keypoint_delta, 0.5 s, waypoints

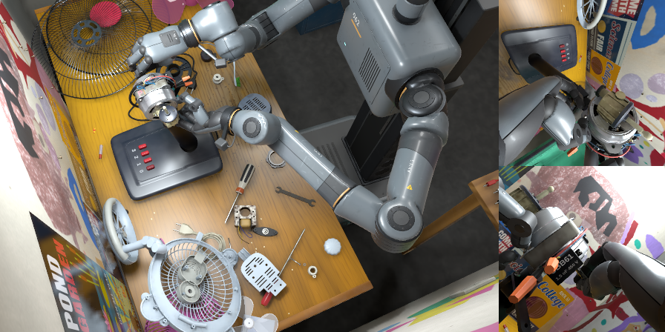R -220 993 639, -63 77 -11, -65 -61 -45, 0, tips 15 45 121, 24 50 124, 6 49 121, -14 43 56. L -136 1012 574, -80 -24 55, 29 -96 1, 7, tips 17 -30 108, 25 -63 109, 6 -43 72, -13 -40 64. Base. Camera 1384, 3 93 38, 100 -4 0

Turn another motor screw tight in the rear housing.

R502498499503502502497497498t506528484i499482491m500491495r500499500 L498493496499520508506508508t500495499i500507500m500499503r500500503 B500500500
